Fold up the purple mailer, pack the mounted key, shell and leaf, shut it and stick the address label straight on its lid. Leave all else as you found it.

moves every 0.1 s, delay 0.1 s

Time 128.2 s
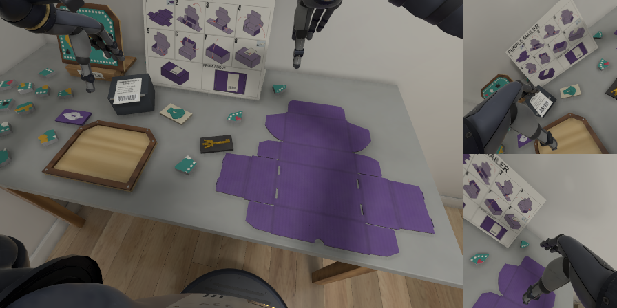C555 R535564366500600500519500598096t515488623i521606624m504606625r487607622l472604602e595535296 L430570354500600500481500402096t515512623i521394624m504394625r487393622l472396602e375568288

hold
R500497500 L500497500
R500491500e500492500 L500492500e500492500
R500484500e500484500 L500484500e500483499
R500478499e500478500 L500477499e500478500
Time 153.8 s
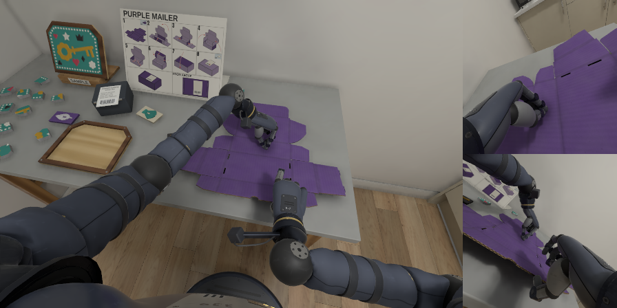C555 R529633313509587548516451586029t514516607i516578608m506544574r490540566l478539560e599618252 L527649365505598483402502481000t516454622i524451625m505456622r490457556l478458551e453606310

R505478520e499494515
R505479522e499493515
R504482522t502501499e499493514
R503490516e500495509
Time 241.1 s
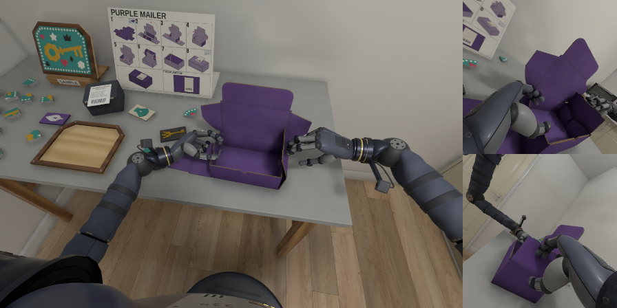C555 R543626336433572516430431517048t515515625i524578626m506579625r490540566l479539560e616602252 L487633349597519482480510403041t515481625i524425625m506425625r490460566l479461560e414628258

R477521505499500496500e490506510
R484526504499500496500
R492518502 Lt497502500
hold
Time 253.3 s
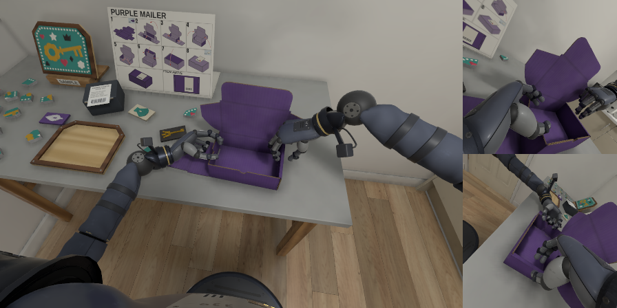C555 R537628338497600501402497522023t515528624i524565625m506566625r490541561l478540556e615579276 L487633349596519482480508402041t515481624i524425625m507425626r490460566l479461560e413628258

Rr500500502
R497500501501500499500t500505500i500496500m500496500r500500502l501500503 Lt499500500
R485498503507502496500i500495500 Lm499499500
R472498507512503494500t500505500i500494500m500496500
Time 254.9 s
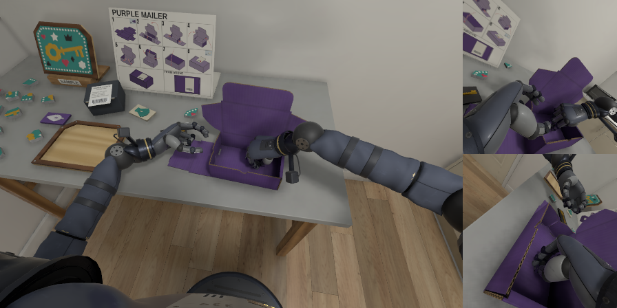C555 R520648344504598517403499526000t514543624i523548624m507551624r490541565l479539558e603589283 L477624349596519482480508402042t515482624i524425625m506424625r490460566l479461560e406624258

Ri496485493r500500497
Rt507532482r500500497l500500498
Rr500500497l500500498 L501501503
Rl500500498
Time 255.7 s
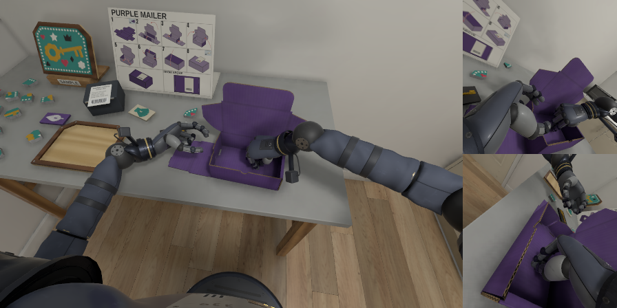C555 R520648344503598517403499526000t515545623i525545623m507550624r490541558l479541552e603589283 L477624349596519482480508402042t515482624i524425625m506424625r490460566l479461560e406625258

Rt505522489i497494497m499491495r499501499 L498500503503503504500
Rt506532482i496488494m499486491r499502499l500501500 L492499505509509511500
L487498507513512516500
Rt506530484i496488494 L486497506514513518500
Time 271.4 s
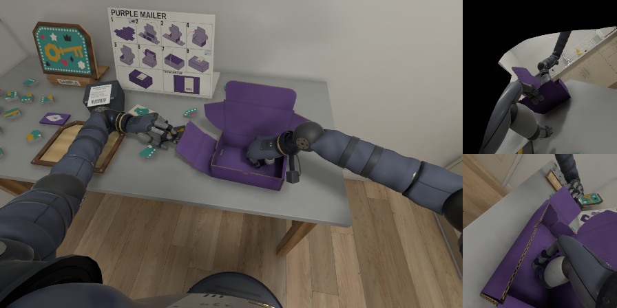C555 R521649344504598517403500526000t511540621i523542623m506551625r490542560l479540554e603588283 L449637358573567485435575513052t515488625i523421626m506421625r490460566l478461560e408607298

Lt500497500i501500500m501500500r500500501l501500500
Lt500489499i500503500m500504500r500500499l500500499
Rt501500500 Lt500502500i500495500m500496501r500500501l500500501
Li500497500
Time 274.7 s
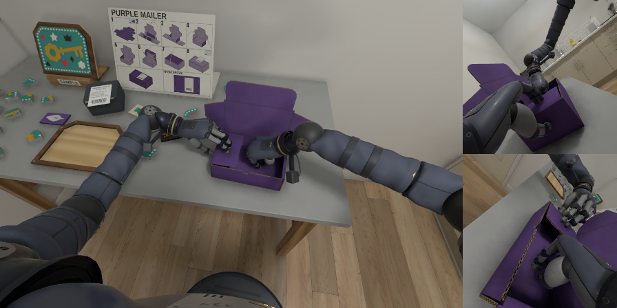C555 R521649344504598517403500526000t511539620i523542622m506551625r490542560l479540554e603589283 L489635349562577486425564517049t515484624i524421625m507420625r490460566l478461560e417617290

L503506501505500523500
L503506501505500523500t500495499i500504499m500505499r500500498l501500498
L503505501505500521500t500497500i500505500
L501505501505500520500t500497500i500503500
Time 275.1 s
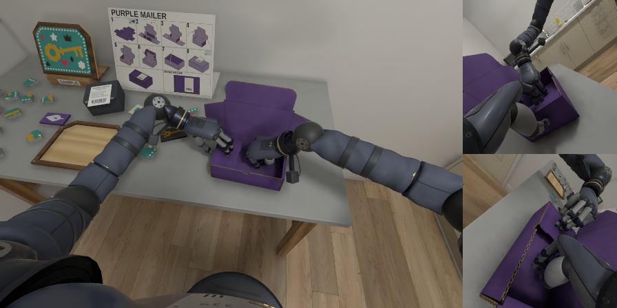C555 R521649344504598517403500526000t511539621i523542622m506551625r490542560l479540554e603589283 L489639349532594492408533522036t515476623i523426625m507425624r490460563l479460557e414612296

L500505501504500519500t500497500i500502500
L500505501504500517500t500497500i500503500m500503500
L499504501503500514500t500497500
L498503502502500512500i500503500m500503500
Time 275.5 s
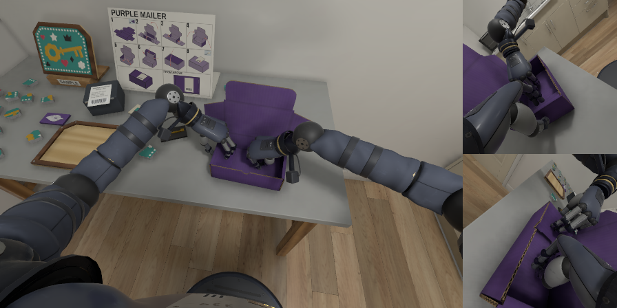C555 R521649344504598517403500526000t511539621i523542623m506551625r490542560l479540554e603589283 L488640349508600498403508523031t516473623i523427625m507427624r490460563l479460557e414609300

L498504502501500505500t500497500i500504500m500503500
L497504502500500499500m500503500
L496505502499500496500t500497499i500504499m499503500
L497507502499500496500i500504499m500503500
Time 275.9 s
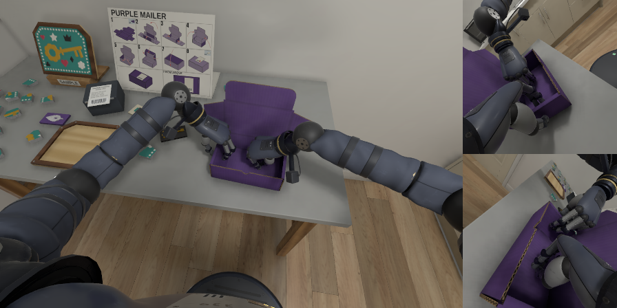C555 R520649344504598517403500526000t511539621i523542623m506551625r490542560l479540554e602589283 L487641350499600500403499523025t516470624i524430625m507430624r490460563l479460557e414607301

Ri505511504 L498512501499500497500t500497500m500503500
L498517501t500497500i500504500m500504500r500499499
L498516501i499504500l500500499
Ri505510503 L497514501499500502500t500496499i499505500m500505499
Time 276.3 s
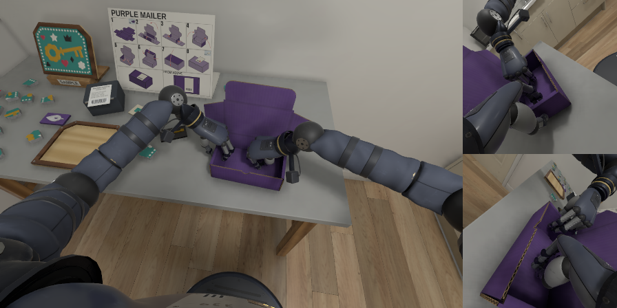C555 R520649345504598517403500526000t511540621i523542623m506551625r490542560l479540554e602589284 L487643350504600500403504523020t516467623i524432625m507432625r490459560l479460557e414609300

L497510501499500507500t500494498i499506499m500505499
Rt502501500 L498505501500499512500t500493498i499507499m500506499r500500502
L499501501501499514500t500492497i499508498m499507498
L498498501502500514500t501491497l500499499
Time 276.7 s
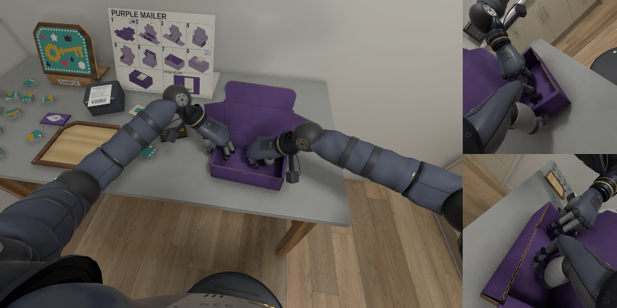C555 R520649345504598517403500526000t511540620i523543622m506551625r490542560l479540554e602589283 L488642350496600502403496523019t516466623i523432625m507432625r490459561l478460556e415608301

L497498501501500509500t501490497i499508498m499508498r500500499
L497499502500500502500t501489496i499509498m500509497
L496500502498500495500t501488496m500510497l501500499
L495499502497500489500t501487496i499510498
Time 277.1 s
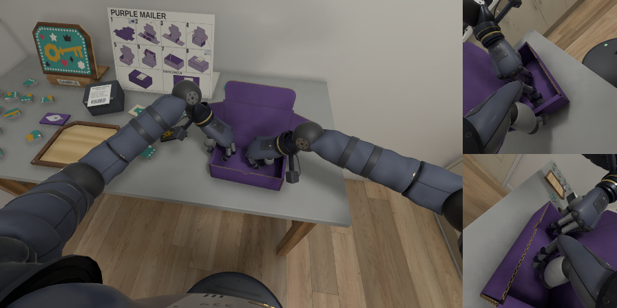C555 R520649344504599517403500526000t512540621i523543622m506551625r490542560l479540554e602589283 L487642349484599504404484523019t516466623i523432625m506431625r490459560l478460555e417606304

L495498502496500486500t501487495i499511497m500511496r500500499
L496498502496500485500t502486495i499513497m500512496l500500499
L496498502497500485500t502485494i499514496m500513495
L496497502497500485500t502484494m499513495r500499499
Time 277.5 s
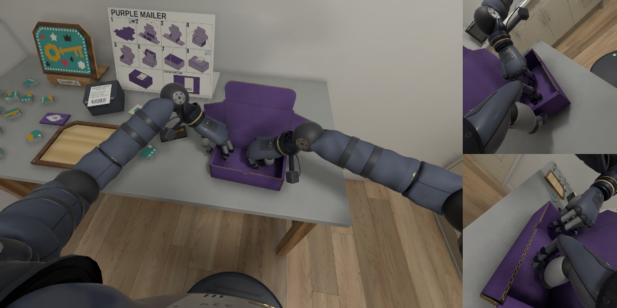C555 R520649344504599517403500526000t512540621i523543622m506551625r490542560l479540554e603589283 L487641349503600499403503523016t515464622i523433625m506433625r490459560l479460554e414608300

L496497502496500485500t502482493i499514496m499513495
L497498503497500486500t502481493i498514496
L498498503498500491500t503480492m499513495r500500499l500499499
L499497502t503479491i498515495m499514494
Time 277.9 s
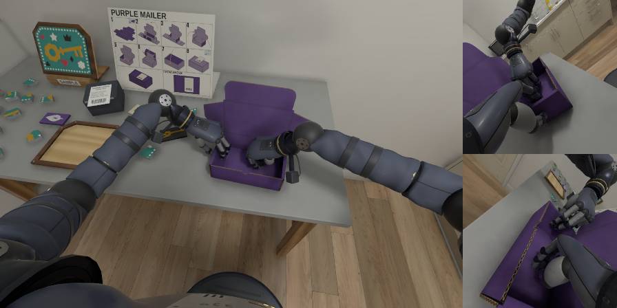C555 R520649344504599517403500526000t512540621i523543622m506551625r490542560l479540554e603589283 L487641349523597494406524522014t515463622i524435625m506435625r490458559l478460554e412611296

Lt503478491i498516495m499515494
Lt503476490i498517494m500516493
Lt503475489r500499499l501500499
L499498502t504474488m499516493
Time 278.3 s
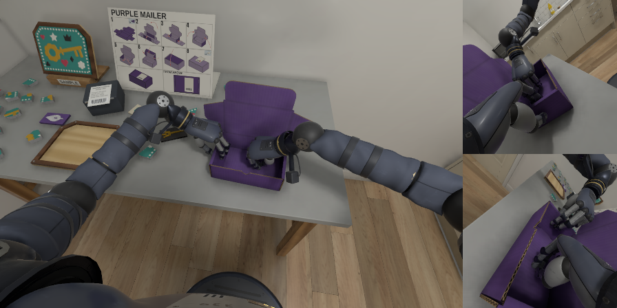C555 R520649344504599517403500526000t512540621i523543622m506551625r490542560l479540554e603589283 L487641349526596493406527522013t515463623i524435626m506435625r490458558l478459553e412611295

Lt504473487i497518493m499517492
Lt503478490i498515495m499514494
L500499501501500505500t501491497i499506499m500505498
L502500501503500511500t500501500i500499500m500499500
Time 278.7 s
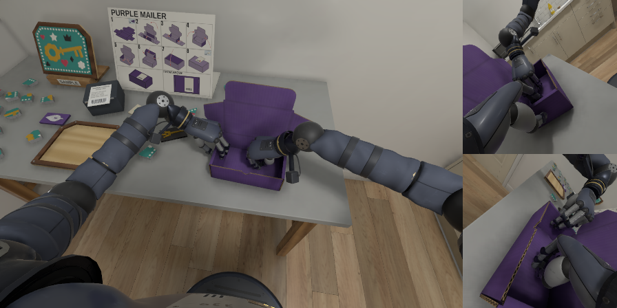C555 R520649344504599517403500526000t512540621i523543622m506551625r490542560l479540554e603589283 L487641349525597494406526522013t516463623i524435626m507435625r490457557l479459552e412611296

L502502501504500515500t500502500i500498500m500498500
L502505501503500515500
L501512501502500509500e501496505
L500517501
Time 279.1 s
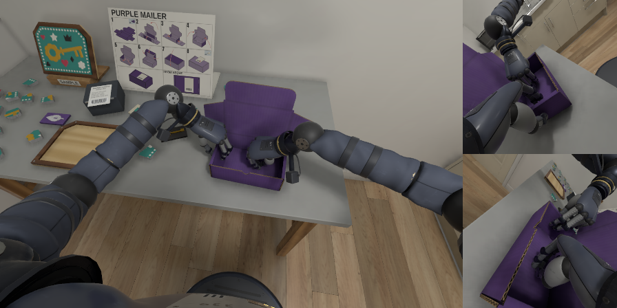C555 R520649344504598517403500526000t512540621i523543622m506551625r490542560l479540554e603589283 L487642350506600498403507523018t516465623i524432626m507432626r490457557l479459552e413608299

Rt501501500i504509504 L498515501500500501500
L498513501499500502500t500500501i499505499m499503499r500503511l500502508
L498509500499499506500t501487496i498511497m499509497r500503509l500502506
L499505500500499511500t502474489i497517494m499515493r500502506l500501503
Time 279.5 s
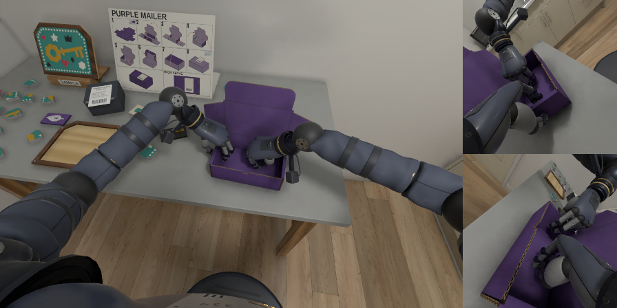C555 R520649345504598517403500526000t512540621i523543622m506551625r490542560l479540554e602589284 L487643351504600502403503524020t516467623i524432626m507432626r490457556l479459553e413608300

L499502501500500514500t503469485i497520493m499518492r499499500l501499498
L500498501501500514500t504471486
L499497501501500509500t504470486r500499497l501499498
Lm500515494l500499498
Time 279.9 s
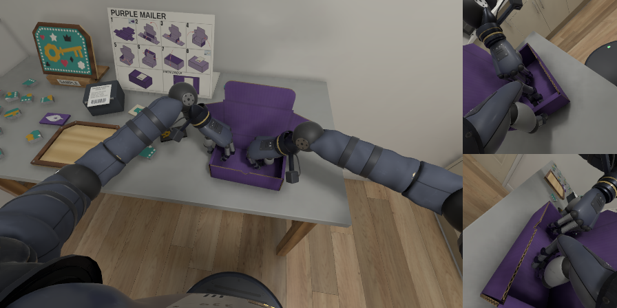C555 R520649344504599517403500525000t511540621i523543622m506551625r490542560l479540554e602589283 L487642350486599504404486523013t515464623i523436625m506436624r490459559l479460555e415605303

L499496502498500495500t504470485i498515495m500513495r500499498l500500498
L498495502496500489500t504470485l500500498
L498495502496499485500t504469484m499509497l500499498
L498496502496499484500t504468483i499513495m499510496l500499498
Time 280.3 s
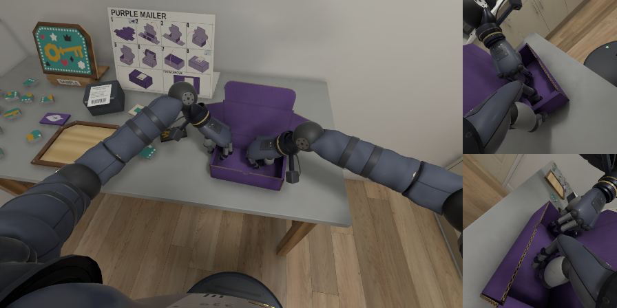C555 R520649344504599517403500525000t511540621i523543622m506551625r490542560l479540554e603588283 L487642349493600502403493524004t515462623i522443624m506443623r490456556l478459553e414607301

L497496502496499484500t504467483i499513496
L497496502496499484500t504466482m500510496
L498496502495499484500t504466482i498514495m500512495
L498496502495499485500
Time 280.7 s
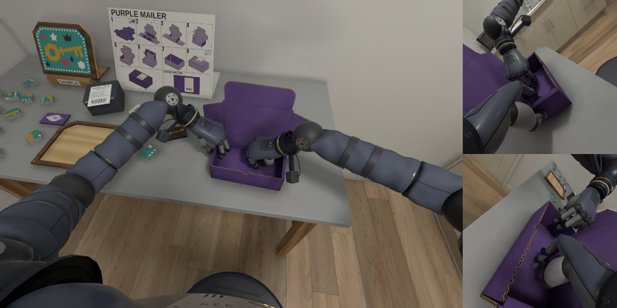C555 R520649344504599517403500525000t511540621i523543622m506551625r490542560l479540554e603589283 L486642349515599497404515524004t516462623i523443625m506443624r490456557l478458551e412609297

L499497502497499490500
hold
L500497501498500498500
hold
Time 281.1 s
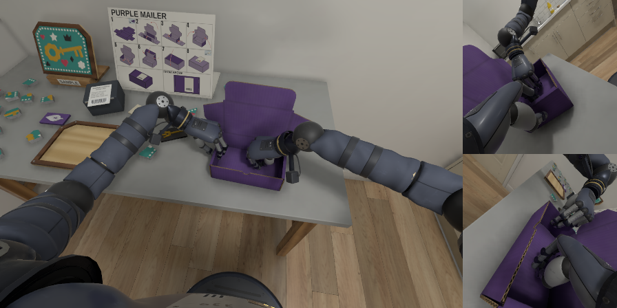C555 R520649344504599517403500525000t511540621i523542622m506551625r490542560l479540554e603589283 L486641350526596495406526523004t516462623i524443625m508443625r490456557l478458551e411611295

hold
L502499501500499506500
L503500501502499513500t502472487i497510496m498509495
Ri505510504 L503501500503500515500t501476490i498508497m498507496r500500499
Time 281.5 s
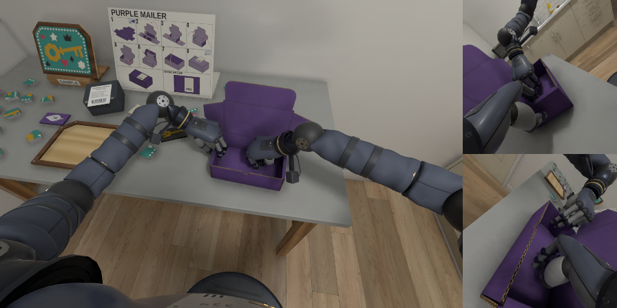C555 R520649344504599517403500525000t511540621i523542622m506551625r490542560l479540554e603588283 L487641350523597495405523523004t516462623i524443625m508443625r490456556l478458551e412610296

L503502500502500514500t501480492i498507497m498506496
L502506500501500509500t501482493i499506498m499505497
L501512500t501484494i499505498m500504498
L500517500t501485495i500504499m500503499
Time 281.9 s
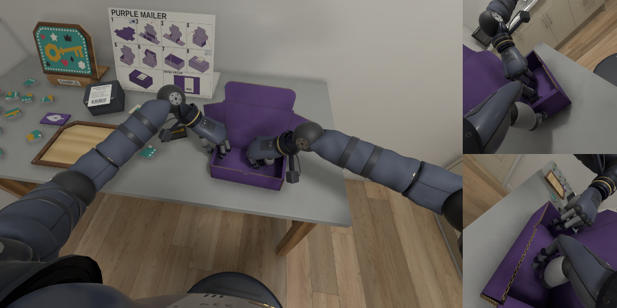C555 R521649344504599517403500526000t511540621i523543623m506551625r490542560l479540554e603589283 L487642350504600500403504523004t516462624i523442625m506442624r490457556l478458551e413608300

L500521500t501486495i499506498m500505498
L500521500t501487495
L499520500m500504498
Lt500487495
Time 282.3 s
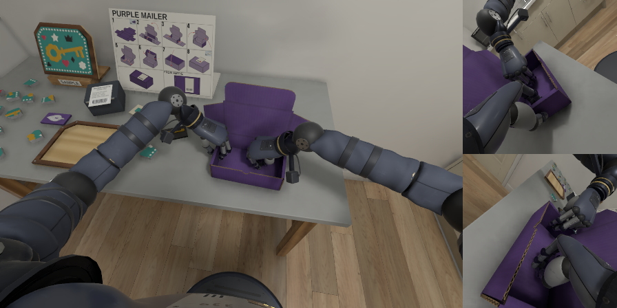C555 R521649345504598517403500526000t511540621i523543623m506551625r490542560l479540554e603589284 L487643351505600502403504523005t516463624i523443625m506443624r490456554l478458551e413608300

Li499504499
Lt500487496
Lm499502499
Lt500490497i500503499
Ri504509503 L499520500t500496499i500501500m500501500r500500501
Lt500501500i500499500m501499500r500500501
L498520500t500502500i500497500m501498500r500500501
Rt502501500 L497519500t500498499i500499500m500499500
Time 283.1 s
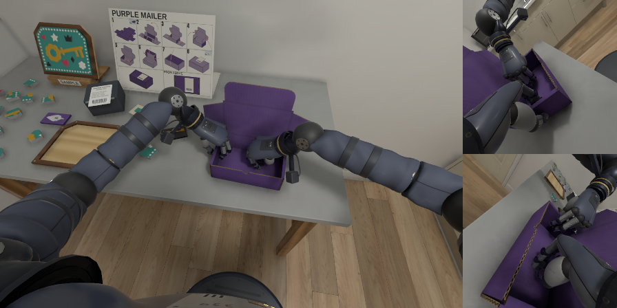C555 R521649345504598517403500526000t511540621i523543622m506551625r490542560l479540554e603589284 L488643351505600503403504524008t516467625i523444625m507443624r490457553l478458551e413608300

L497513500t500499499i500498500m500498500r500500501
L496506500t500504499i500494500m500494500r500501502l500500501
L497499500t499505500i500493500m500493501r500501506l501501504
L498492500t499506500i501494500m500494501r500502512l500501503
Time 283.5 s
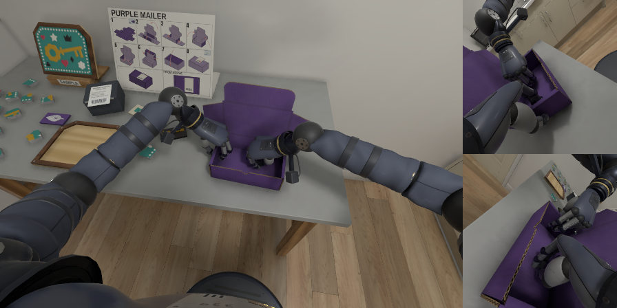C555 R520649344504598517403499526000t512540621i523543622m506551625r490542560l479540554e603589283 L487643350504600502403504524012t516468624i523441625m507441623r490457553l478458551e413608300

L499482501t499503500i501496500m500496501r500502509l501502505
L500475501m500498501r500501504l500500503
L500473501i500499501r500500502l500500503
L500475501r500500502l500500502
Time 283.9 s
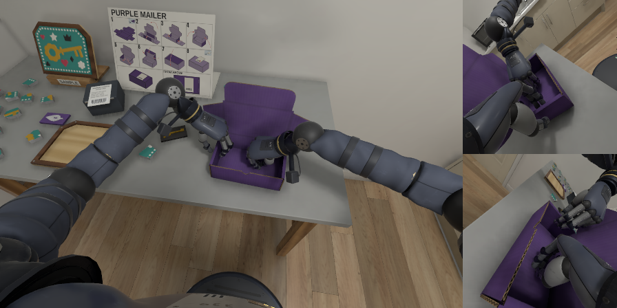C555 R520649344504599517403500526000t512540621i523543622m506551625r490542560l479540554e603589283 L487635350504600500403504523024t515473624i524434625m507434625r490460563l478460556e412606302

L500484501
Lt500500501r500500502l501501502
hold
hold
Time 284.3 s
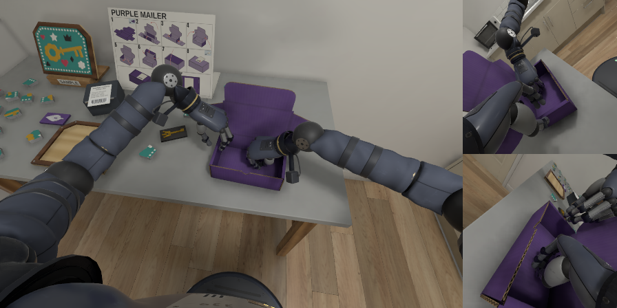C555 R520649344504599517403500526000t512540621i523543622m506551625r490542560l479540554e603589283 L487628349504600499403504523024t515473624i524434626m507434625r490460566l478461559e412603304

hold
hold
L489494499495490502500
R502510499499500498500 L478488498490481503500
R502510499497500493500 L475486498489479502500
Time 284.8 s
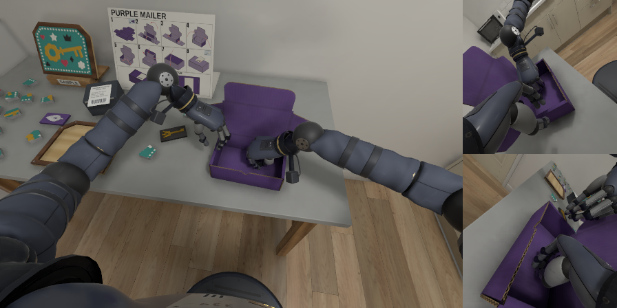C555 R520649344504599517403500526000t512540621i523543622m506551625r490542560l479540554e602589283 L483626349502600495401503513024t515473625i524434626m507434625r490460566l479461559e410603303

R502510499495499487500 L477488500488479500500
R503510498494499484500 L480489504487478498500
R504510498493499483500 L482491507487479497500
R506510497492499483500 L485492509487480496500
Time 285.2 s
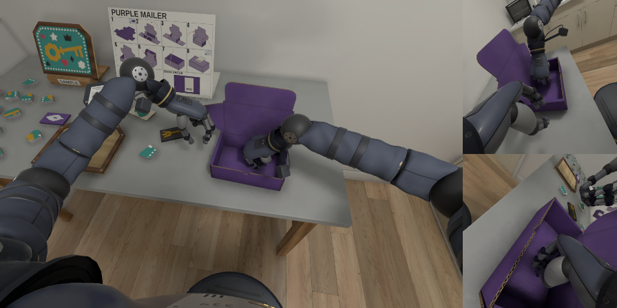C555 R521649344522597511405519524000t512540621i523544623m506551625r490542560l479540554e598586288 L474620348508597478402503479024t515473625i524434626m507434625r490460566l479461559e403601298

R506509498493499484500 L486493511486480496500
R505509498495499490500 L487494512486480495500
R504508499498500496500 L488495512487480494500
L488495511487481494500
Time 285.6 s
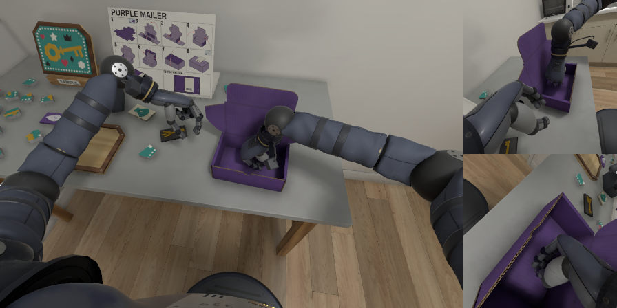C555 R522649343538592504409537520000t512540621i523544623m506550624r490542560l479540554e590582295 L468617352525590463413503450024t515473625i524434626m507434625r490460566l479461559e399601295

L489495510488482495500
L493497507492489497500
L498500503
L501501501500500500500
